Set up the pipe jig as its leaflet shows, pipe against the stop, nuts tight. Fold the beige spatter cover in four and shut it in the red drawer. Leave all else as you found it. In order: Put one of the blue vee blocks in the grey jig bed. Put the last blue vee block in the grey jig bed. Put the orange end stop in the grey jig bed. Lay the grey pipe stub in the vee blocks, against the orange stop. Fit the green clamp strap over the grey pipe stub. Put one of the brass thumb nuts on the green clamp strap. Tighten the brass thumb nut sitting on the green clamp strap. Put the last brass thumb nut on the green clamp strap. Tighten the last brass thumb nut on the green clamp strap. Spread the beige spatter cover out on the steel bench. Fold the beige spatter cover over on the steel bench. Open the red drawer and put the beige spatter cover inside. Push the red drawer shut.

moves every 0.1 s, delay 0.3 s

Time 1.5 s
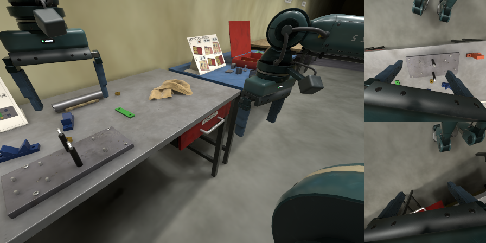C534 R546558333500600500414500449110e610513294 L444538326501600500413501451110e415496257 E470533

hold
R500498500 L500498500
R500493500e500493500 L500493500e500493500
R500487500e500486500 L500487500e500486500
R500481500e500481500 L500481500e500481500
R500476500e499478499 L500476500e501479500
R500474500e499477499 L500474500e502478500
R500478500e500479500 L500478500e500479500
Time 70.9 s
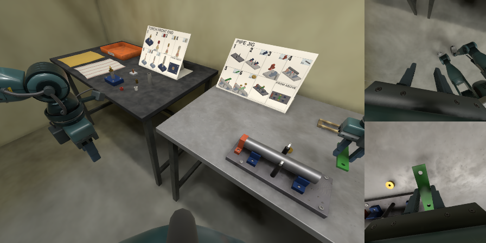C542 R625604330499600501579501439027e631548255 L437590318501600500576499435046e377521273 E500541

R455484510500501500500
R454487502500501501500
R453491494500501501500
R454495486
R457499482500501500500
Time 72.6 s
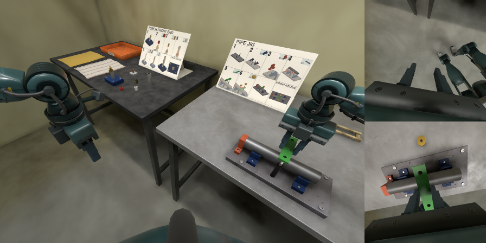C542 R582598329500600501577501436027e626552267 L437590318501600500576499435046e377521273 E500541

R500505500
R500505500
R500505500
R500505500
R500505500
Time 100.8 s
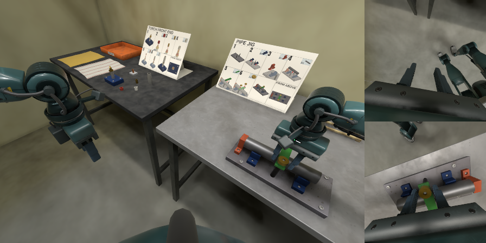C542 R576604321500600500417500555038e626553266 L437590318501600500576499435046e377521273 E500541

R500500500500445500500
R500500500499448500500
R500500500499467500500
R500500500500488500500
R500500500
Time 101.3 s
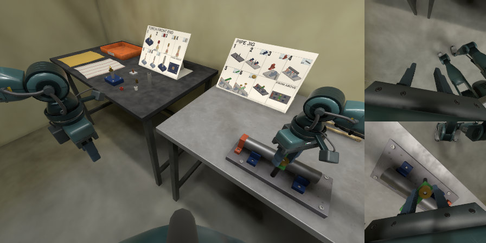C542 R576603321500600500409500459038e627551266 L437590318501600500576499435046e377521273 E500541

hold
R500500500500500500461
hold
hold
hold
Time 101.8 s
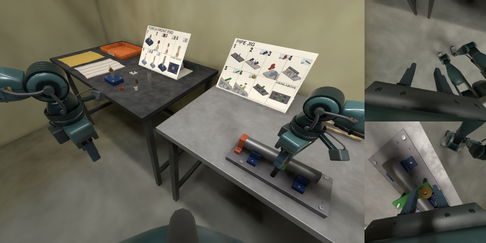C542 R576603321500600500414500449033e627551266 L437590318501600500576499435046e377521273 E500541

R500500500500504500500
R500500500500523500500
R500500500500544500500
R500500500500554500500
R500500500500555500500
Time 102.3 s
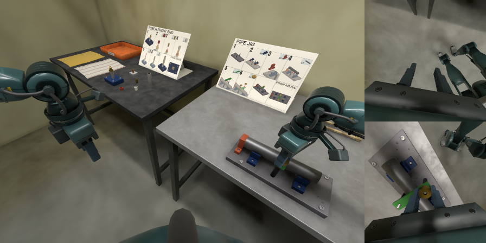C542 R576603321500600500408500461028e627551266 L437590318501600500576499435046e377521273 E500541

R500500500500555500500
R499500500500556500500
R499500500500556500500e500499500
R499500500500555499500
R499500500500555499500
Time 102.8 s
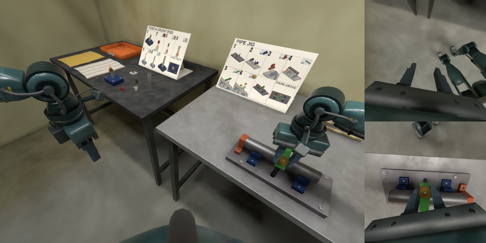C542 R576604321500600499418500558028e626552266 L437590318501600500576499435046e377521273 E500541

R499500501500556500500
R499499501500556500500
R499499501500555500500
R499499501500555500500
R499499501500556500500e500498501
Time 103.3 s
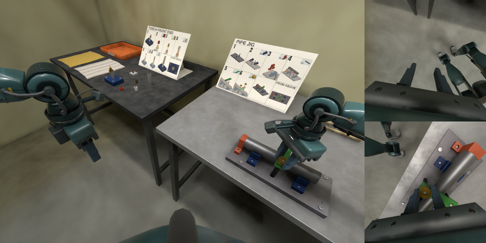C542 R576604321500600499508501600028e626553266 L437590318501600500576499435046e377521274 E500541

R499499501500556499500
R499499501500556499500
R499499502501555500500
R499499502501555500500
R499499502501556499500
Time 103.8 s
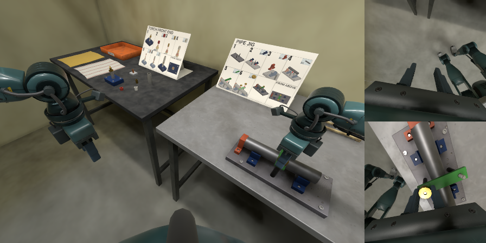C542 R576604321500600499589500545028e626553266 L437590318501600500576499435046e377521273 E500541

R499499502501556499500
R500499502501556499500
R500499502501556499500
R500499502501555499500e500499501
R500499502501555499500
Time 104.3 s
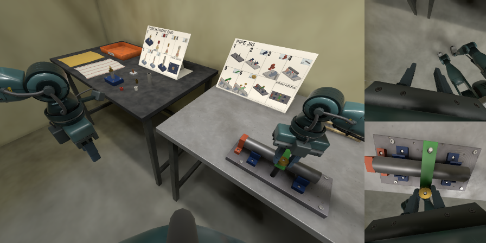C542 R576604321500600499585500447028e626555266 L437590318501600500576499435046e377521273 E500541

R500499501501556499500
R500499501500556499500
R500499501500556500500
R500499501500552500500
R500499501500533500500
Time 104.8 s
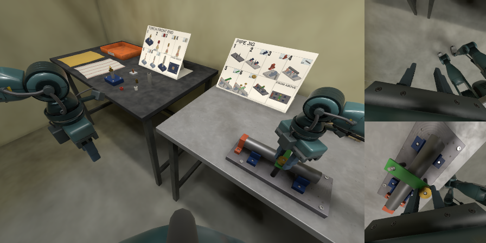C542 R576604321500600500498500400028e626555266 L437590318501600500576499435046e377521273 E500541

hold
hold
hold
R500499501500500500510
hold
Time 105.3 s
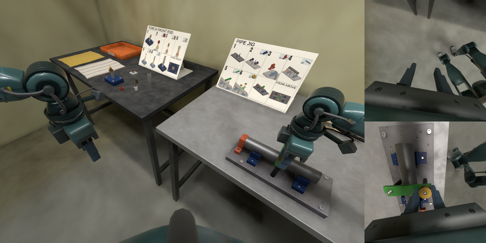C542 R576604321500600499451499413028e626556266 L437590318501600500576499435046e377521273 E500541

hold
hold
R500500499500487500500
R500500500500466500500
R500500500500450500500
R500500500500445500500e501495500
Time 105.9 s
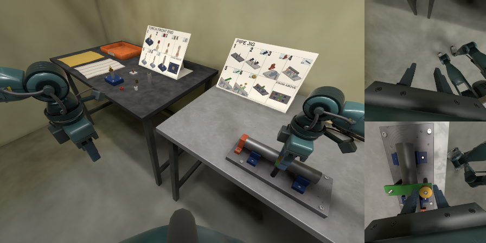C542 R576603322500600499452500412038e626556266 L437590318501600500576499435046e377521273 E500541

R500500499500445500500
R500500500500445500500
R500500500500444500500
R500500500500444500500
R500500500500444500500
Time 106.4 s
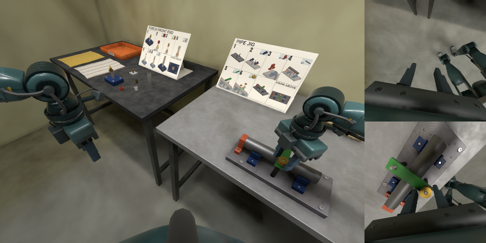C542 R576604321500600500541500409038e626554266 L437590318501600500576499435046e378521273 E500541

R500500500500445500500
R500500500500445500500
R500500500500444500500
R500500500500444500500
R500500500500445500500e501495500
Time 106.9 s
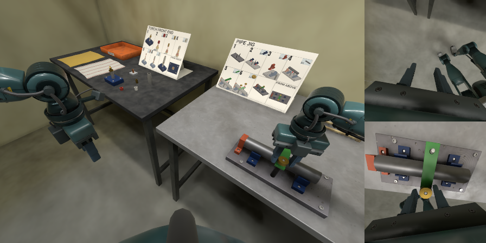C542 R576604321500600500599500488038e626554266 L437590318501600500576499435046e377521273 E500541

R500500500500445500500
R501499500499444500500
R500500500499444500500
R500500500500445500500
R500500500500445500500
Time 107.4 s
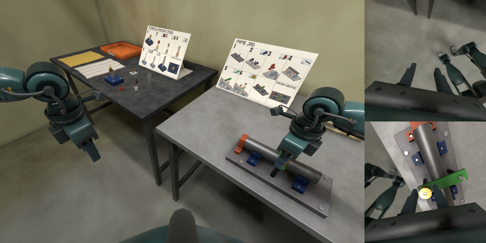C542 R576604321500600500561500579038e626553266 L437590318501600500576499435046e378521273 E500541

R500500500500445500500
R500500500500444500500
R500500500500444500500
R500500500499445500500
R500500500499445500500
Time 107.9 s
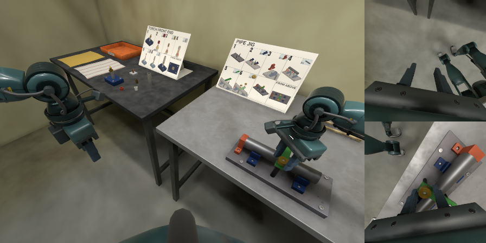C542 R576604321500600500464500593038e626553266 L437590318501600500576499435046e377521273 E500541

R500500500500444500500
R500500500500444500500e501495500
R500500500500445500500
R500500500500445500500
R500500500500456500500
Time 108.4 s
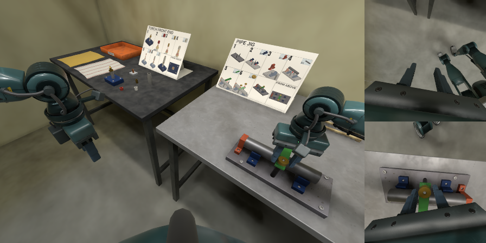C542 R576604321500600500401500517038e627552266 L437590318501600500576499435046e377521273 E500541

R500500500500478500500
hold
hold
R500500500500501500462
hold
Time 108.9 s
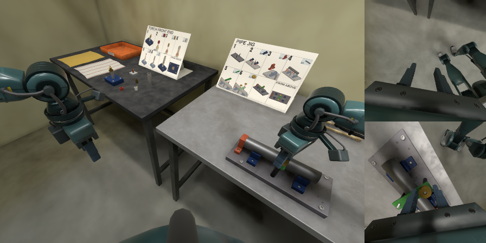C542 R576603321500600500414500449038e627551266 L437590318501600500576499435046e377521273 E500541

hold
R500500500
R500500500500503500500
R500500500500522500500
R500500500500543500500
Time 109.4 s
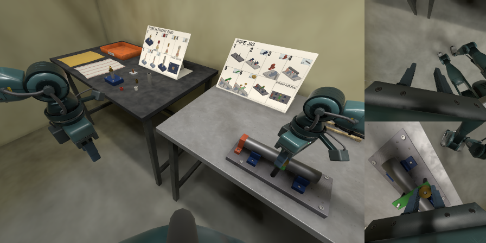C542 R576603321500600500414500450028e627551266 L437590318501600500576499435046e377521273 E500541

R500500500500554500500
R500500500500556500500
R500500500500556500500
R499500500500555500500
R499500500500555500500e500498501
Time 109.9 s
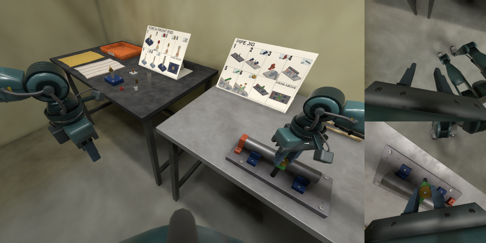C542 R576604321500600500401500510028e626552266 L437590318501600500576499435046e377521273 E500541

R499500500500556500500
R499500500500556500500
R499500500500555500500
R499500501500555500500
R499500501500556500500
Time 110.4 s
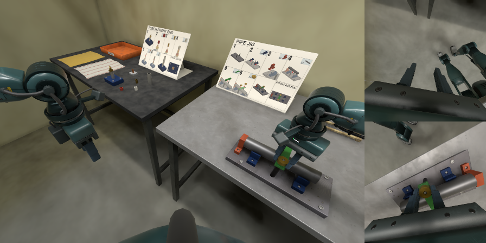C542 R576604321500600500458500591028e626552266 L437590318501600500576499435046e377521273 E500541

R499500501500556500500
R499499501500555500500
R499499501500555500500
R499499502500556500500
R499499502500556499500e499498503
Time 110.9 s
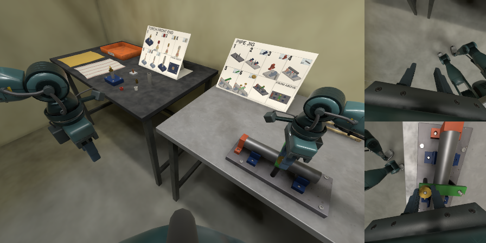C542 R576604321500600499556501583028e626553265 L437590318501600500576499435046e377521273 E500541

R499499502501556499500
R499499502501556500500
R499499502501555500500
R500499502501555499500
R500499502501556499500
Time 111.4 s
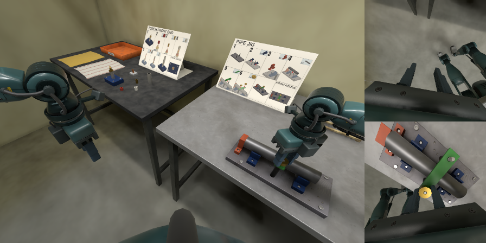C542 R576604321500600499600500495028e626554266 L437590318501600500576499435046e377521273 E500541

R500499502501556499500
R500499502501556499500
R500499502501556499500
R500499501500556499500
R500499501500555500500e500498501
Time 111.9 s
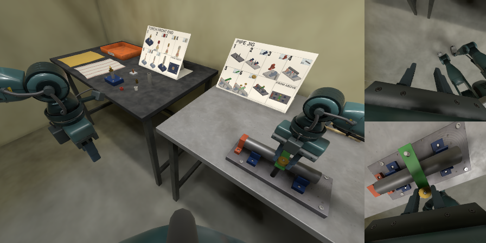C542 R576604321500600499548500412028e626555266 L437590318501600500576499435046e377521273 E500541

R500499501500551500500
R500499501500533500500
hold
R500499501500502500500
hold
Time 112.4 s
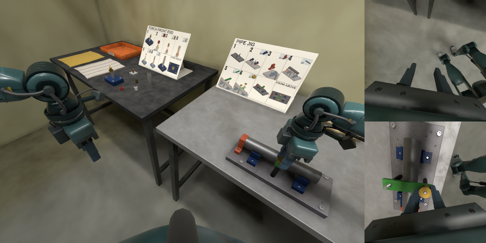C542 R576604321500600499455499411028e626555266 L437590318501600500576499435046e377521273 E500541

R500499501500500500510
hold
R500499500
hold
R500500500500496500500
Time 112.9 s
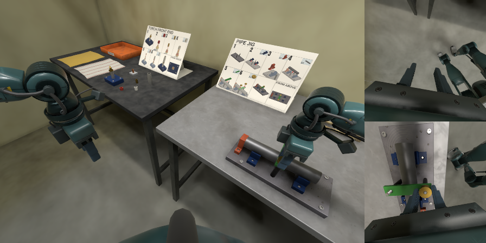C542 R576603322500600500450500413038e626555266 L437590318501600500576499435046e378521273 E500541

R500500500500477500500
R500500500500457500500
R500500500500447500500
R500500500500445500500
R500500500500445500500
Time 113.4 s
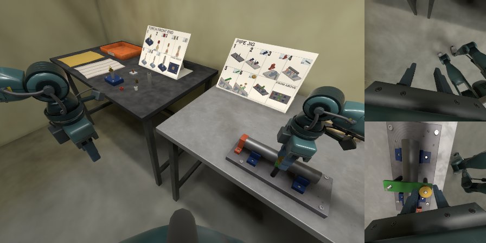C542 R576603322500600500481500402038e626555266 L437590318501600500576499435046e378521273 E500541

R500500499500445500500
R500500499500445500500
R500501500500445500500
R500501500500445500500
R500500500500445500500
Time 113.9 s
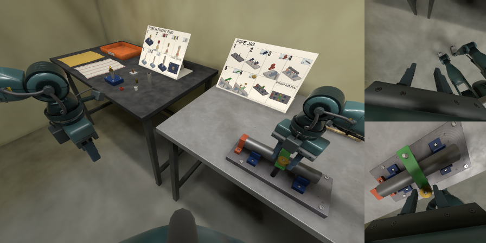C542 R576603321500600500574500432038e626554266 L437590318501600500576499435046e377521273 E500541

R500499500500445500500e501495500
R501500500500445500500
R501500500500445500500
R500500500500445500500
R500500500500445500500
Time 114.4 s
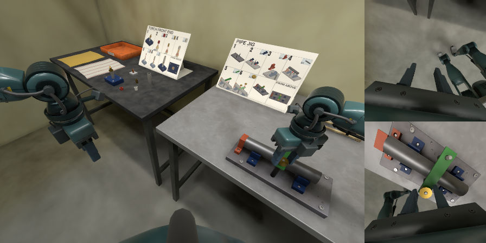C542 R576604321500600500596500527038e626553266 L437590318501600500576499435046e378521273 E500541

R500500500499445500500
R500500500499445500500
R500500500500445500500
R500500500500445500500
R500500500500445500500
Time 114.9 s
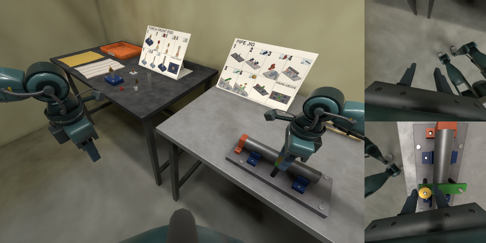C542 R576604321500600499527501596038e626553266 L437590318501600500576499435046e377521273 E500541

R500500500500445500500
R500500500500445500500e501495500
R500500500499445500500
R500500500499449500500
R500500500500468500500
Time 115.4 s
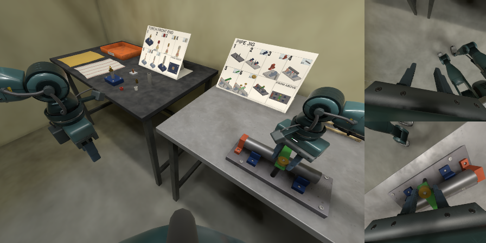C542 R576604321500600500432500574038e626552266 L437590318501600500576499435046e377521273 E500541

R500500500500488500500
hold
hold
R500500500500500500462
hold
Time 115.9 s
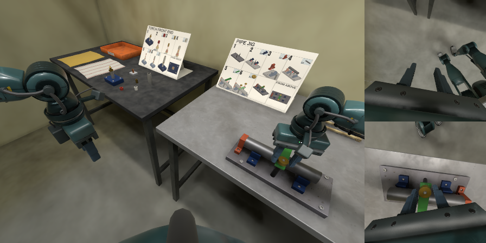C542 R576603321500600500405500533038e626551266 L437590318501600500576499435046e377521273 E500541

hold
hold
R499500500500504500500
R499500500500523500500
R499500500500543500500
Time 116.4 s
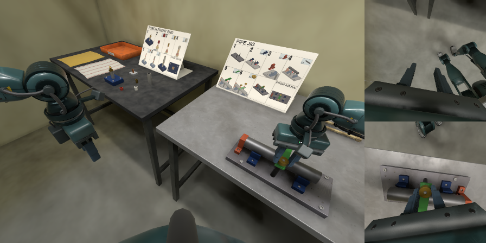C542 R576603321500600500405501532029e626551266 L437590318501600500576499435046e377521273 E500541

R499500500501553500500
R499500500501555500500
R499500501500556500500
R499500501500556501500
R499500501501556500500e501498499
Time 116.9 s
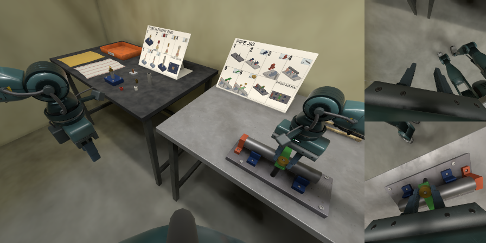C542 R576603321501600500451501587029e626552266 L437590318501600500576499435046e377521273 E500541

R499500501501555500500
R499500501501555500500
R499500501501556500500
R499500501501556500500
R499499501501555500500
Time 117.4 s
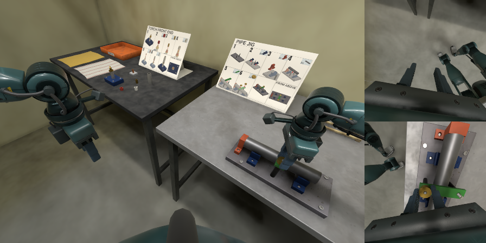C542 R576604321500600499548501587029e626553266 L437590318501600500576499435046e377521273 E500541

R499499501501556500500
R500500500500553500500
R500500500500491500500
hold
hold
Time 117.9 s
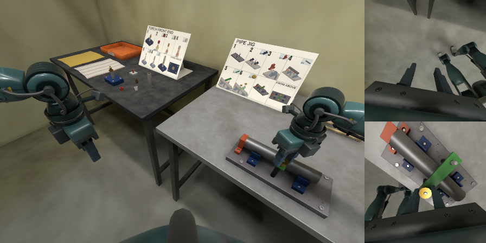C542 R576604321500600500600500506029e626554266 L437590318501600500576499435046e377521273 E500541

R500500500500498500500
hold
R500500500500500500500
R500500500500506500500
R500500500500512500500
R500500500500515500500
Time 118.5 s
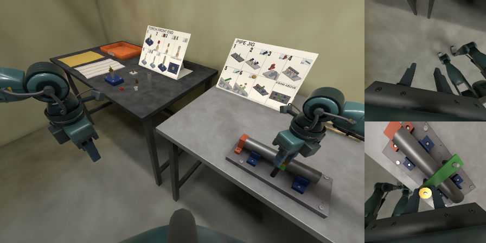C542 R576604321500600500595500532029e626554266 L437590318501600500576499435046e377521273 E500541

R500500500500516500500
R500500500500516500500
R500500500500517500500
R500500500500517500500
R500500500500515500500
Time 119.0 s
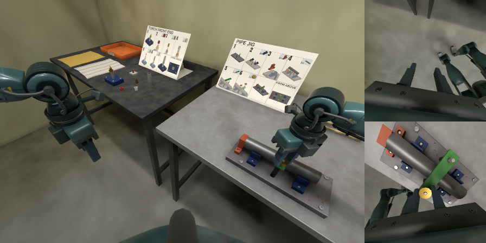C542 R576604321500600500599500511029e626554266 L437590318501600500576499435046e377521273 E500541

R500500500500510500500
hold
hold
R500500499500500500514
hold
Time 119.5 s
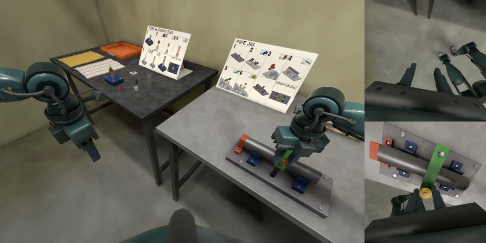C542 R576604321500600500599500487029e626555266 L437590318501600500576499435046e377521273 E500541

R500500500
hold
R500498500
R500487500
R503476500500501500512
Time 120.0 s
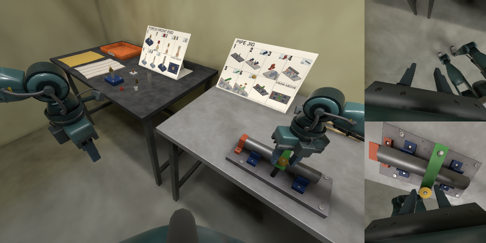C542 R576604321500600500599500487043e626555265 L437590318501600500576499435046e377521273 E500541

R516474500500503500500
R531478500500504500500
R543487499500506500500
R549496499500507500500
R551502502500507500500
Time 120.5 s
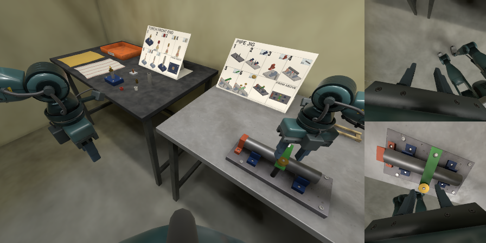C542 R581595321500600500599500485055e628551262 L437590318501600500576499435046e378521273 E500541

R550504506500508499500
R548507511500508499500
R545511517500508499500
R542515523500507499500
R538517528500507499500
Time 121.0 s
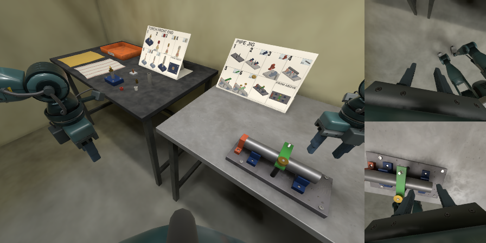C542 R607594323500600500596500471055e632546252 L437590318501600500576499435046e377521273 E500541

R536519530500507499500e491508526
R534519531501507499500
R529515527501506499500
R522512521500505499500
R512507512
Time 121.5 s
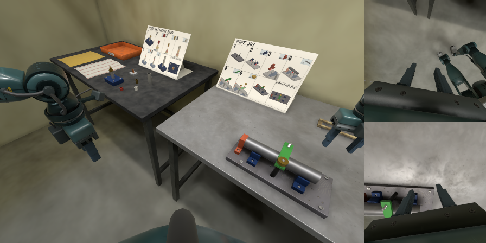C542 R628602336500600499591500459055e628551263 L437590318501600500576499435046e377521273 E500541

hold
hold
R499500500501500500500
hold
hold
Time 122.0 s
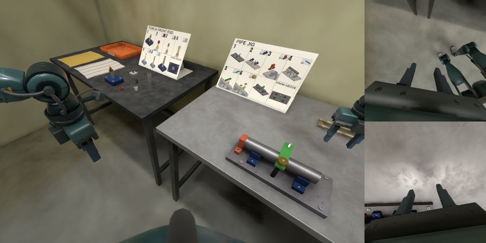C542 R636606343500600499588500453055e625553269 L437590318501600500576499435046e377521273 E500541

hold
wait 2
B500496500
B500492500
R501500500 B501487500
B501483500
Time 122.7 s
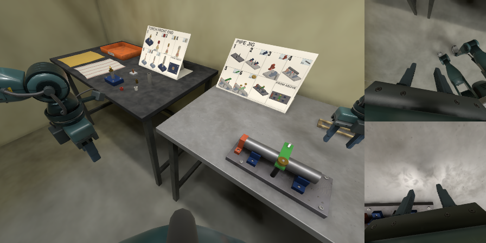C542 R636606343500600500588500453055e625553269 L437590318501600500576499435046e378521273 E500541

B501480501
B500477501
B501473500
B501470500
B501467500
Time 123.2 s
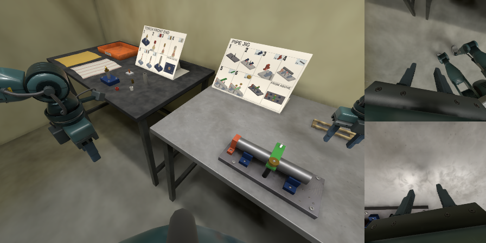C542 R636606343500600500588500453055e625553269 L437590318501600500576499435046e378521273 E500541

B501465501
B501464501
B501463501
B501462500
B502462500
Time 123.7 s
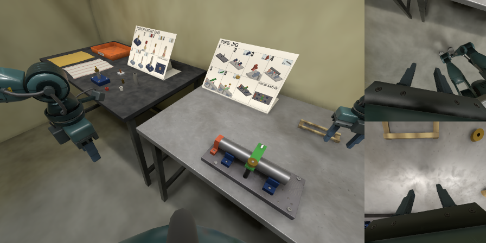C542 R636606343500600500588500453055e625553269 L437590318501600500576499435046e377521273 E500541

B502462500
B501462501
B501463501
B501465501
B501468500
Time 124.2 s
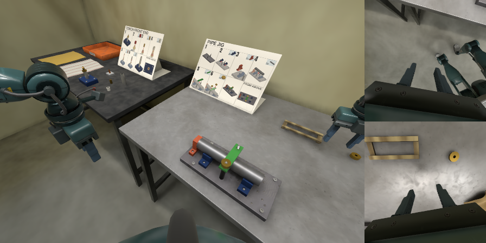C542 R636606343500600500588500453055e625553269 L437590318501600500576499435046e378521273 E500541

B501470500
B501473500
B501476500
B501479500
B501483501
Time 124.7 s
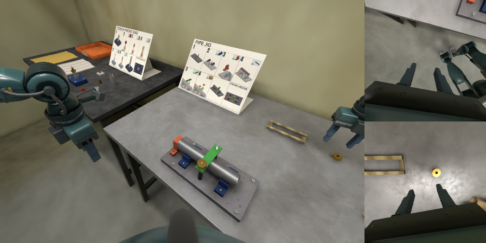C542 R635606343500600500588500453055e625553269 L437590318500600500576499435046e377521273 E500541

B500487501
B500491500
B500495500
hold
hold
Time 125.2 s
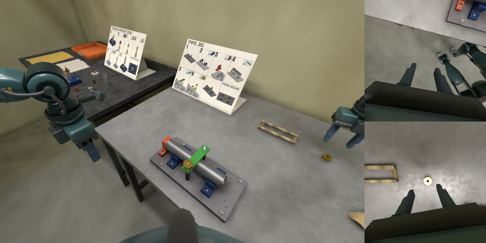C542 R635606343500600500588500453055e625553269 L437590318500600500576499435046e377521273 E500541

hold
hold
hold
R500509499
R500519497
R500528496500501500500
